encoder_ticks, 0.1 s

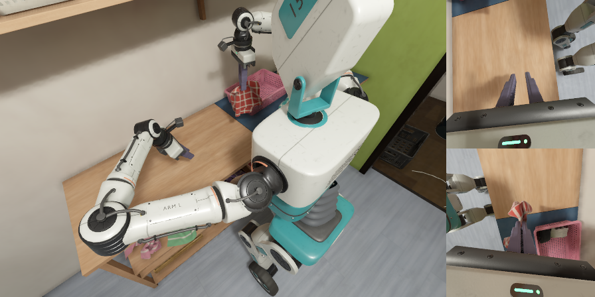R joints 121 29 -92 90 -63 103 -5, 439 -125 289, 2 0 -100, 93 -37 2, 3. L joints 123 69 -120 116 116 -64 -54, 423 218 141, 11 -43 -90, -99 3 -14, 24. Torso joints 302. Base. Camera -118 419 773, 54 -38 -75, -66 -75 -9
3427,2383,1005,3076,1327,3217,1991,3,3448,2828,684,3368,3365,1321,1439,24,302,0,0,2048

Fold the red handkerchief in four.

3419,2335,1026,3065,1337,3218,1949,0,3448,2829,685,3368,3366,1321,1438,24,302,0,0,2048
